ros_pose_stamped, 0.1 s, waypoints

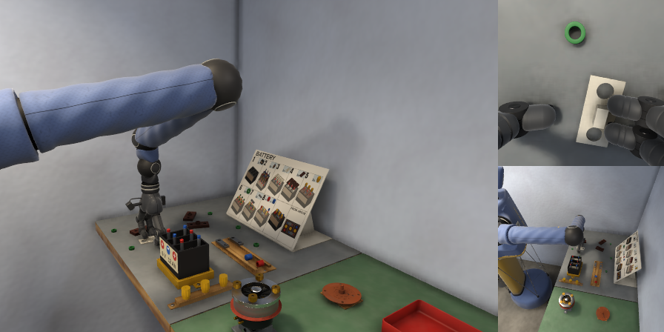R 670 -33 9, 0 0 -100, 26 97 0, 48, tips 0 -36 159, 15 34 160, -15 35 160. Base. Camera -54 -1042 558, 76 61 -23, 63 -78 1
pose: {position: {x: 0.6698, y: -0.0329, z: 0.0089}, orientation: {x: -0.131, y: -0.991, z: 0.001, w: 0.001}}
gripper: {position: 0.0482}
thumb: {thumb_x: 0.0000, thumb_y: -0.0361, thumb_z: 0.1585}
index: {index_x: 0.0152, index_y: 0.0345, index_z: 0.1597}
middle: {middle_x: -0.0152, middle_y: 0.0347, middle_z: 0.1599}
base: {forward: 0.0000, left: 0.0000, turn_left: 0.000}

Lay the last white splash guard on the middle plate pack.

pose: {position: {x: 0.6737, y: -0.0188, z: 0.0177}, orientation: {x: -0.131, y: -0.991, z: 0.002, w: 0.002}}
gripper: {position: 0.0489}
thumb: {thumb_x: 0.0000, thumb_y: -0.0365, thumb_z: 0.1582}
index: {index_x: 0.0152, index_y: 0.0345, index_z: 0.1596}
middle: {middle_x: -0.0152, middle_y: 0.0350, middle_z: 0.1598}
base: {forward: 0.0000, left: -0.0001, turn_left: 0.000}
